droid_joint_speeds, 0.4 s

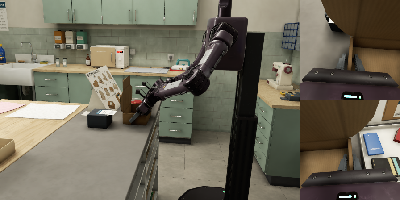R joints 21 26 -64 94 17 -61 51, 536 -57 34, 67 0 -74, 0 -100 0, 16. L joints 32 44 -73 100 -3 -57 79, 534 151 31, 66 4 -75, 1 -100 -5, 26. Torso joints 862. Base. Camera 253 1525 517, 13 -96 -26, -99 -13 2

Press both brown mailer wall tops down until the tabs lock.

[0.01, -0.03, -0.03, -0.10, 0.02, 0.05, 0.00, 0.85, 0.00, 0.00, 0.01, -0.01, 0.00, 0.02, 0.01, 0.76, 0.000, 0.000, 0.000, 0.000]
